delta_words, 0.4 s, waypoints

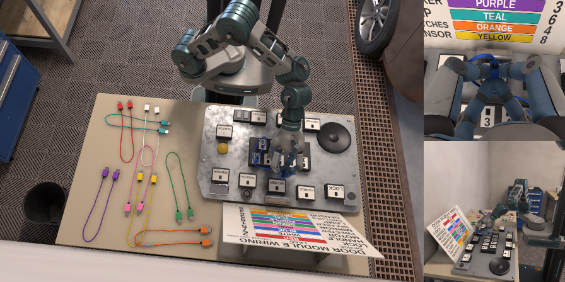R 247 947 277, -5 74 -67, -69 46 56, 8, tips 0 -18 155, 20 0 156, 0 9 151, -9 0 151. Base. Camera 1074, 1 93 38, 100 -1 0

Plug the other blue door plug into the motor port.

R left 1 down 13 away 1 cw 3 tipright 1 close 8t500516492i474500484m500486491r513500491 B500500500
